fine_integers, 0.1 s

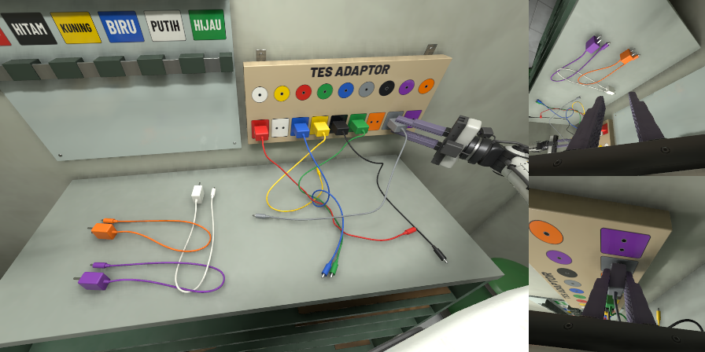R 539 -613 160, 88 47 1, 1 0 -100, 23. L 463 320 263, 38 -57 -73, 85 53 2, 40. Base. Head -22 43. Camera 142 -29 501, 68 -28 -68, -38 -93 0
53882,-61280,15971,-13968,8384,-8478,2279,46347,32018,26274,11811,21257,-4477,4042,0,0,0,-3850,7522

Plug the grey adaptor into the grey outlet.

55731,-61747,15579,-13946,8567,-8509,0,46747,31844,26114,11824,21309,-4490,4042,-11,12,0,-3839,7521
